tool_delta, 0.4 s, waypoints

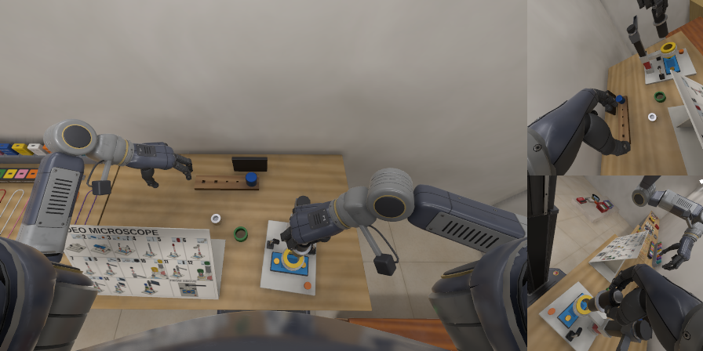R 93 552 136, 0 100 2, -99 0 -12, 28, tips 15 25 124, 24 67 125, 7 68 125, -10 43 56, -22 42 51. L -248 552 303, 0 100 0, -93 0 -36, 72, tips 15 -3 125, 24 -90 126, 6 -90 126, -10 -40 66, -22 -39 59. Base. Head 0 60. Camera 853, 0 87 49, 100 0 0

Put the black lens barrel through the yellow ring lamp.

R509508548500500498485t502527491i498487496m499487495r500500500l501499501 L500500500500500500501t500500500i500500500m500499500r500500500l500500500 B500500500 E500500
